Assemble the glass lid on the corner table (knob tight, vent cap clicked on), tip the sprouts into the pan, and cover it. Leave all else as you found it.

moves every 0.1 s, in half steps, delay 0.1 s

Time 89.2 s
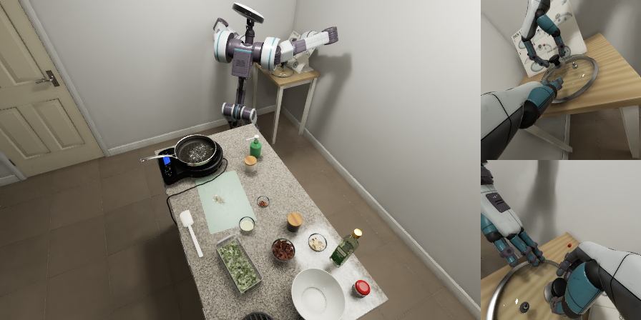C547 R607796874500600500431500573046t522525653i533591655m509591654e673691766 L562818848502600502436503423034t572372591i538323619m506311627e452715878

R502502500500438502500
R502502502500432502500 Lm501500500
R502502502500420500500e482540552 Lm501501501
R500502502498404500500 Li502505506m501501502
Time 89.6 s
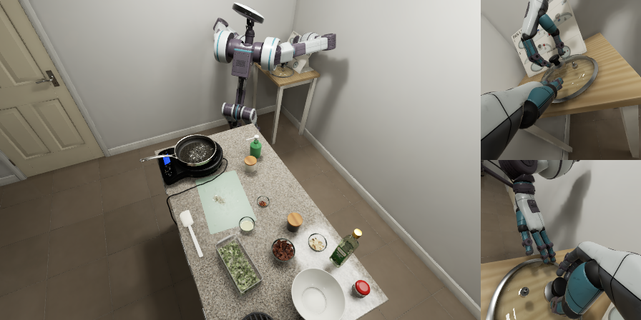C547 R607796873500600501407500537046t522525653i533591655m509591654e673703768 L562818848502600502436503423035t572372591i538323619m506311625e452715878

R500502502498392500500e456524596
R500504504498388500500
R500502504498388498500e440506602 Lm502501500
R500502502496388498500e434498600
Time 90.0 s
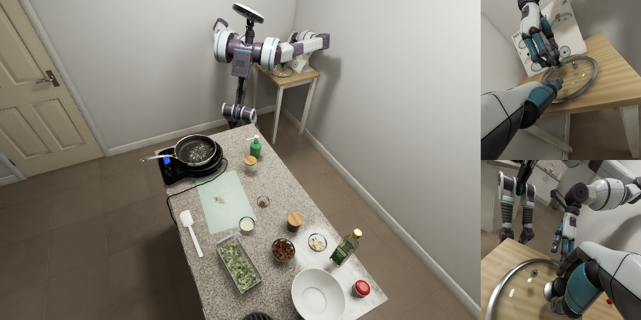C547 R607796874498600502407499464046t522525653i533591655m509591654e666709784 L562818848502600502436503423035t572372591i538323619m506311626e452715878

R500500504498388496500e432486594 Lm501500500
R500502502498386496500e434476584 Lm501501502
R502500504498386494500e438470572
R502500502498388494500e448470556 Lm501500500
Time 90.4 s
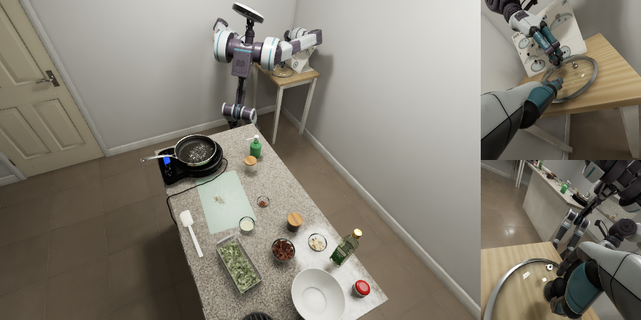C547 R607796873497600501459500409046t522525653i533591655m509591654e654708801 L562818848503600502436503423034t572372591i538323620m507311626e452715878

R502500502500388494500
R502500502500390496500e470470528
R502500502500422496500 Li501505505
R502498502500464496500
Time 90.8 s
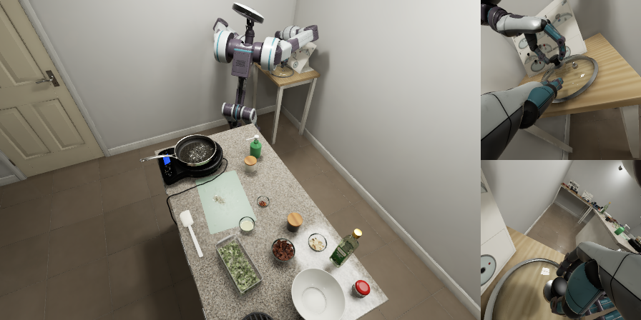C547 R606796873498600499533500406046t522525653i533591655m509591654e647703809 L562818848503600502436504423035t572372591i538323620m507311626e452715878

hold
Lm500499500
R502502502
hold
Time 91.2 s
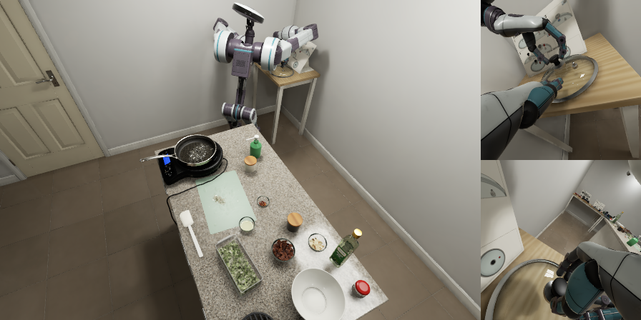C547 R607796873499600500541500409046t522525653i533591655m509591654e646701810 L562818848502600502436503423035t572372591i538323619m506310625e452715878

Ri500499500 Lm501503503
Rt500504500i500495500m500496500 Lm501504504
Lm501505505
R502502500500502500500t500504500i500495500m500496500 Lm501497496
